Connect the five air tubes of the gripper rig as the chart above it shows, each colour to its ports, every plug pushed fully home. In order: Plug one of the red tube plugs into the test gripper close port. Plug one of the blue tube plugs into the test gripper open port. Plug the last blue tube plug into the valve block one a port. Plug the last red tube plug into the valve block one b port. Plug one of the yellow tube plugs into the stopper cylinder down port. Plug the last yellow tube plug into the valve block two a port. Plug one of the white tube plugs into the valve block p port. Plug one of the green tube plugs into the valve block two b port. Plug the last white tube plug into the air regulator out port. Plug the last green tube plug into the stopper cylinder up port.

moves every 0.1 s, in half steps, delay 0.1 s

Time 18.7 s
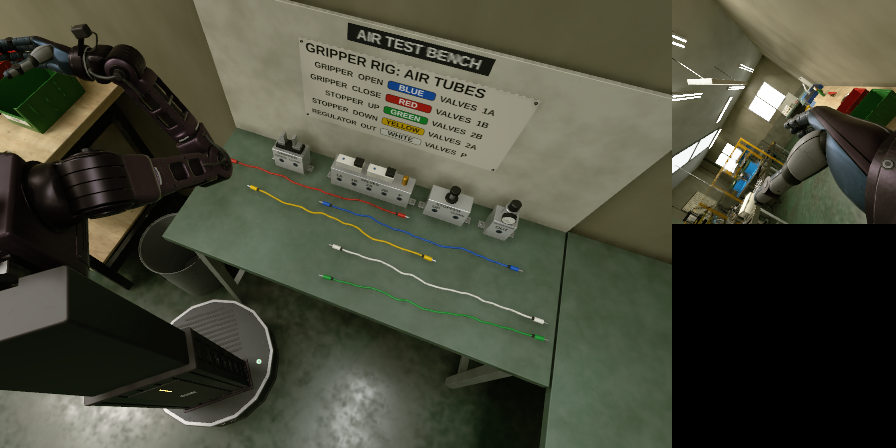C562 R348613396425482437435502576080t513490603i518589604m503590605r489590602l476588586e423680387

hold
hold
hold
hold
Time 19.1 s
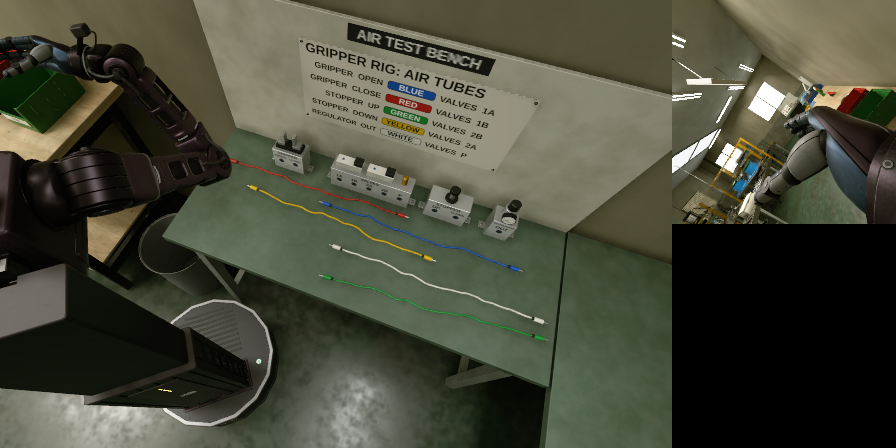C562 R348613396425482437435502576080t513490603i518589604m503590605r489590602l476588586e423680387

hold
R499498496498498502500
R502494490493494505500
R505492485486490509500
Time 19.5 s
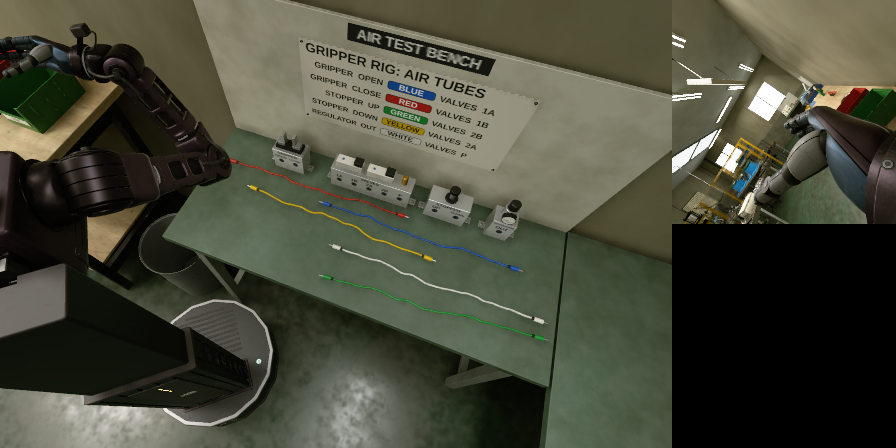C562 R348613396425482436435502576080t513490603i518589604m503590605r489590602l476588586e423680387

R508488481479484514500e495514485
R512484478474478519500e496518481
R520478480467474524500e492522476
R528474481458470526500e487526471
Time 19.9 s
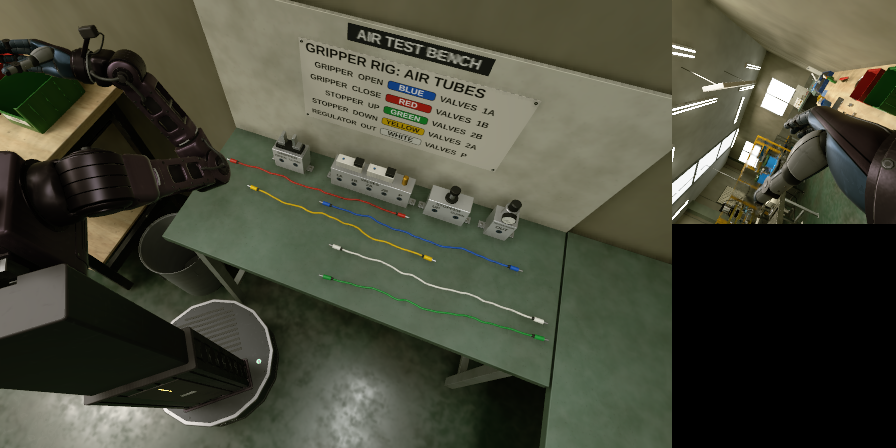C562 R350610393435465432426506567080t513490603i518589604m503590605r489590602l476588586e422683384

R536474483451466531500e486530465
R547472491446464536500e486534457
R556474503441460540500e483534452
R566478515435456542500e480534445
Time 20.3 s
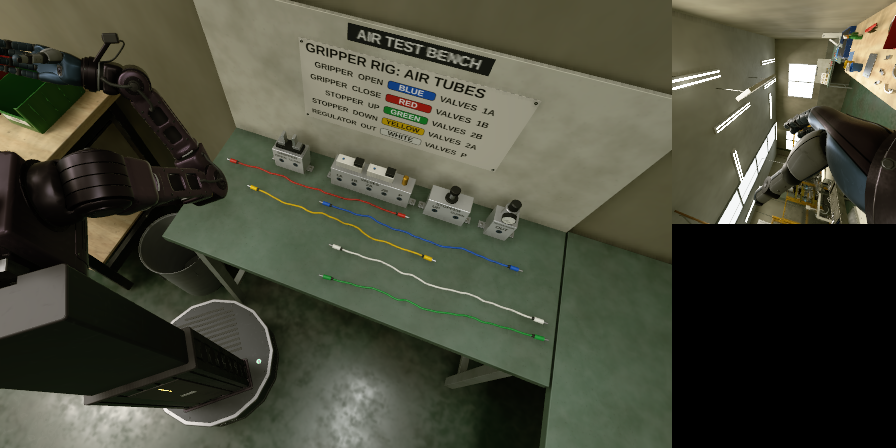C562 R359604390463430439411507545080t513490603i518589604m503590605r489590602l476588586e420689376

R574488529430454545500e479536441
R579500542425450551500e478534435
R585518557422446554500e478532426
R585540567422446556500e476528422
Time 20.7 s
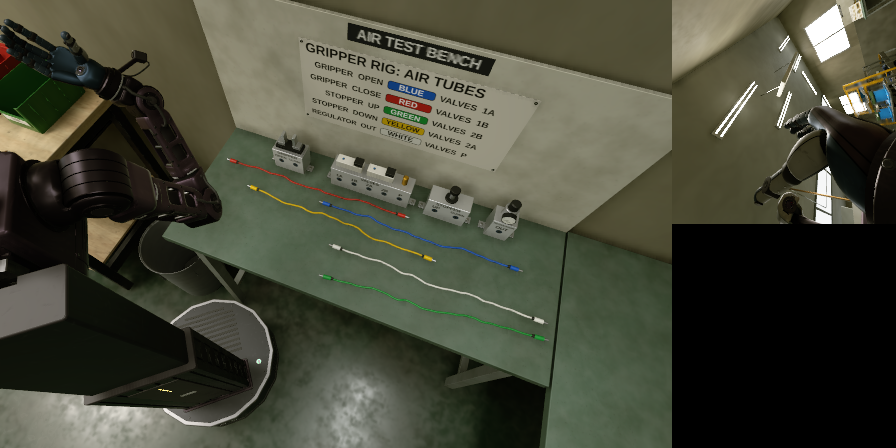C562 R377600398507403478401491512080t513490603i518589604m503590605r489590602l476588586e416696364

R582562573419444560500e475526418
R575584574417442561500e476520414
R564606569420442564500e477514410
R552626559422442568500e475508408
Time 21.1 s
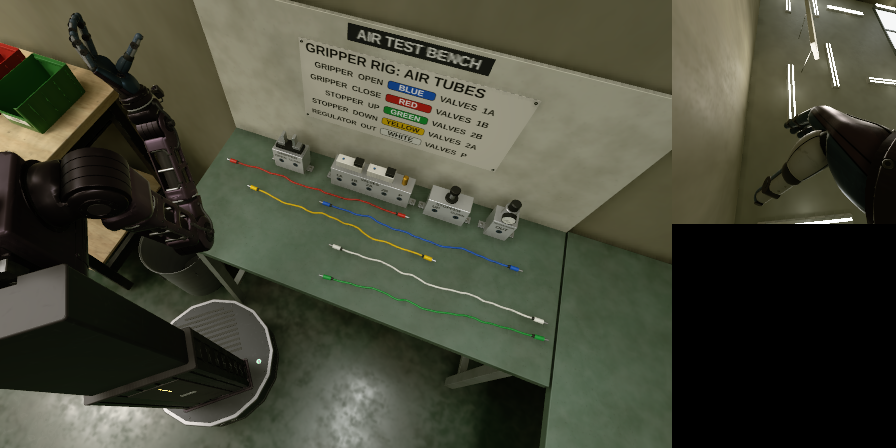C562 R396613415540420545414451490080t513490603i518589604m503590605r489590602l476588586e413701347

R536638544425442571500e474504405
R524642525429442574500e474498405
R509644508431444574500e477492410
R492620500434450546500e493490433
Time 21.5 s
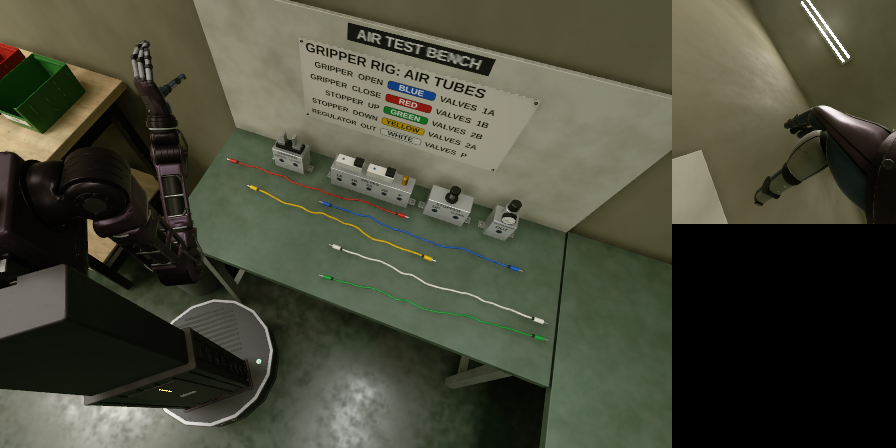C562 R405643427535481592453412500080t513490603i518589604m503590605r489590602l476588586e408702328

R483586503442458505500e512492470
R493576503444466483500e528494491
R522608492431472497500e540490481
R554640472418486523500e544484462
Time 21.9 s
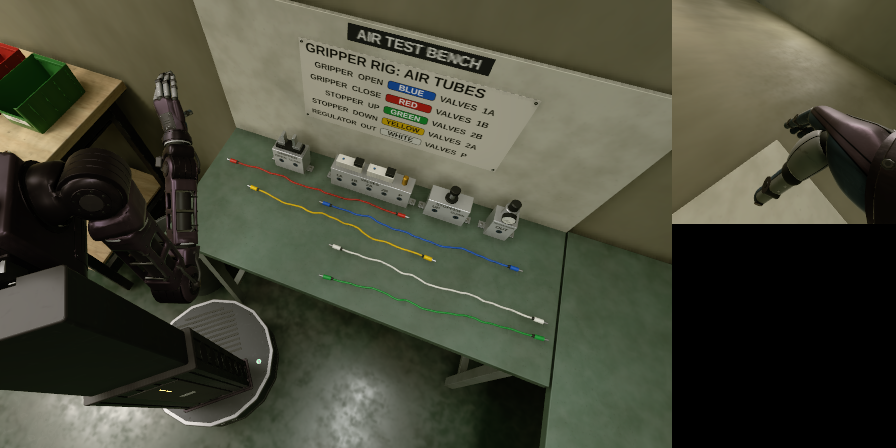C562 R403666427506528596461412528080t513490603i518589604m503590605r489590602l476588586e411700319

R573644451417500539500e542478453
R577628438420512544500e536476452
R577608429426522543500e533474457
R575590429434528538500e530476461
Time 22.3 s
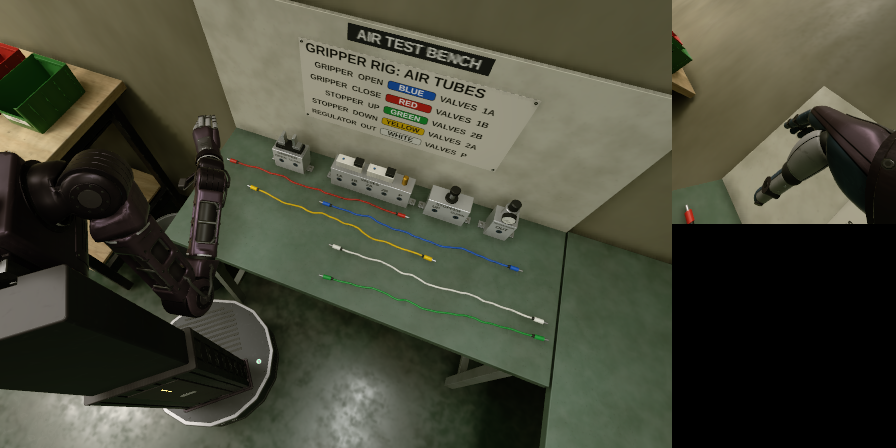C562 R416697417489576564478435573080t513490603i518589604m503590605r489590602l476588586e420696309

R571572428443530534500e529476467
R566556431450532529500e526476470
R557544436457532524500e523478476
R547532446464528519500e520482481
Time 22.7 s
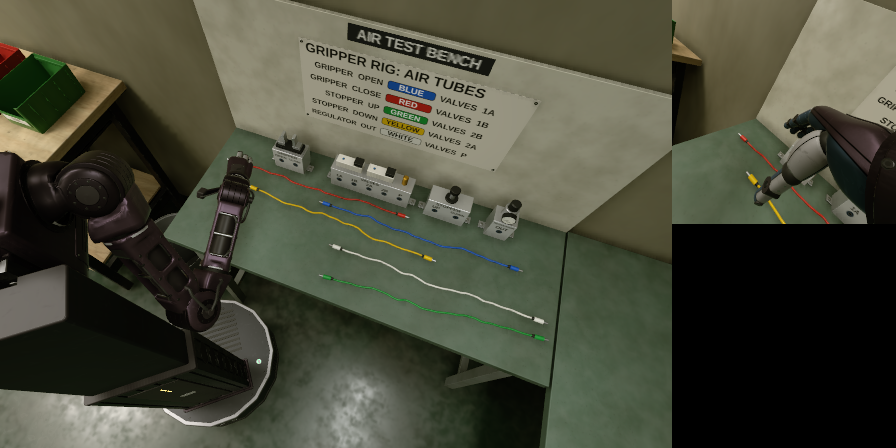C562 R432714401476592530510472595080t513490603i518589604m503590605r489590602l476588586e426691302

R539524455471524515500e517484485
R530518463478520510500e512488488
R519510475484514507500e507492493
R511504488491508504500e507494497
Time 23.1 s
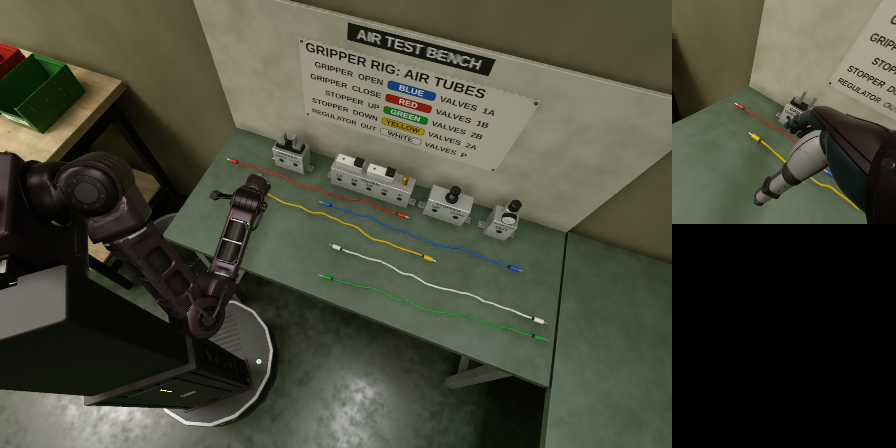C562 R441719390469594514530495595080t513490603i518589604m503590605r489590602l476588586e430687298

R503502496
hold
hold
hold
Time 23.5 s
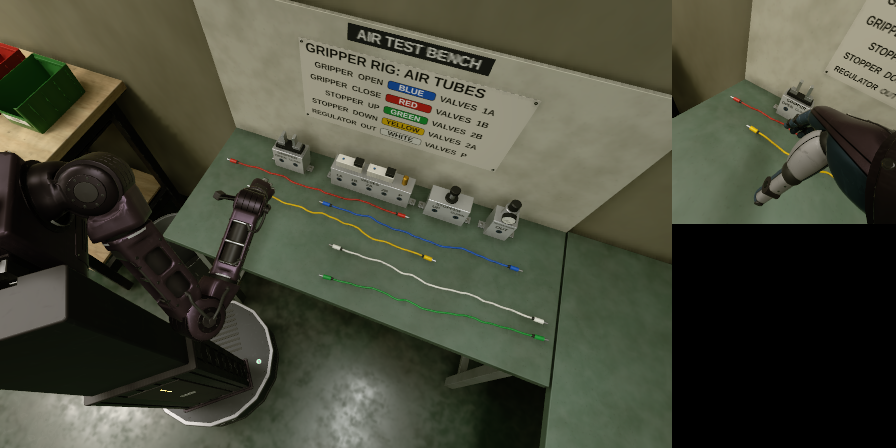C562 R443720388467594512533500594080t513490603i518589604m503590605r489590602l476588586e430686297

hold
hold
R495498503
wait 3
Rm500499500
Ri498500500m500487500r500493501l500499501
Ri497500500m500460488r500468497l501483506
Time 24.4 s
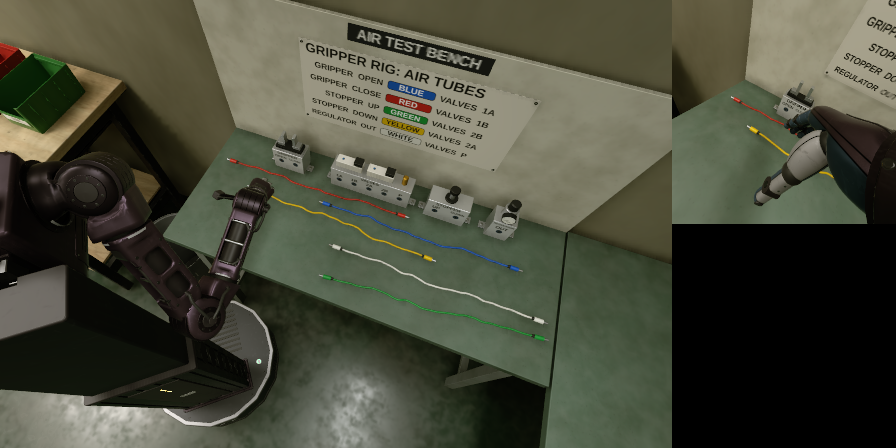C562 R442720388467594512533500594080t513490603i518589604m503590605r489590602l476588586e430686297

Ri496500500m501454471r501447476l505456499
Ri497500500m502465461r502455458l506448476
Rm502485470r501477461l504465460
Rr501496479l501489467
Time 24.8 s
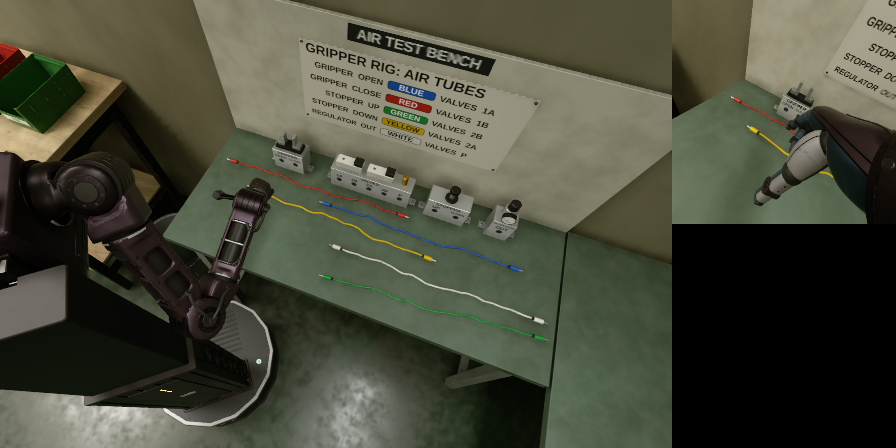C562 R442720388467594512533500594063t513490603i514589604m504541578r491538580l481544584e430686297

Rm500499495l500499487
Rr500500498l500501496
R496504501m500500499r500500498
R496516501l501500498e502518502
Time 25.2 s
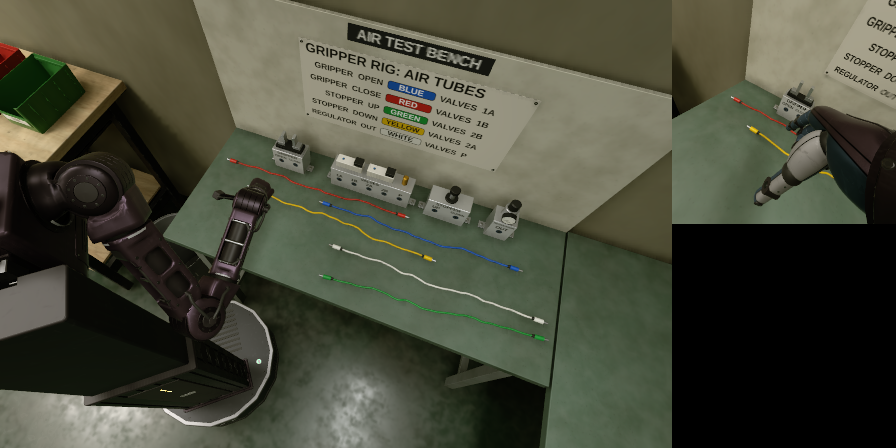C562 R442720388467594512533500594060t513489603i513588604m505537563r492533559l482532552e430686297

R498528502r500500498l501500499e502532502
R498528502l500500499e504532503
R498516502e502518502
R498506502e502506500
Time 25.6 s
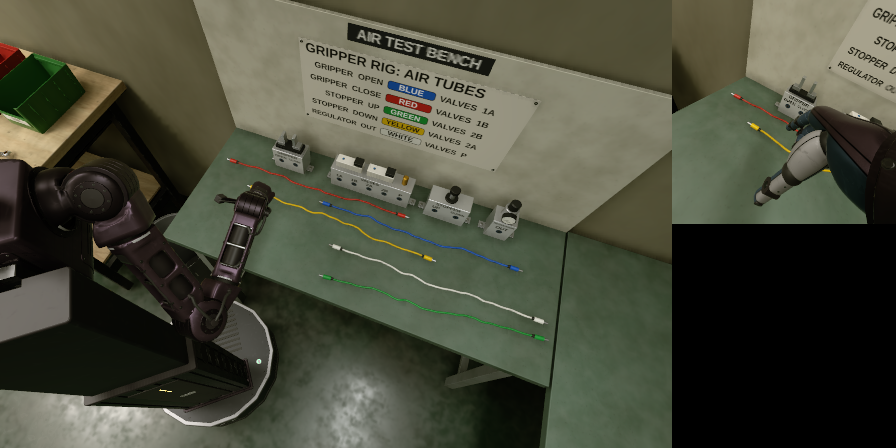C562 R442725388467594512533500594060t513489603i513588604m505537563r492533556l482533550e430691297

hold
hold
R495502505t500501500i500499500
R482512531t500508500i499491499e514506523
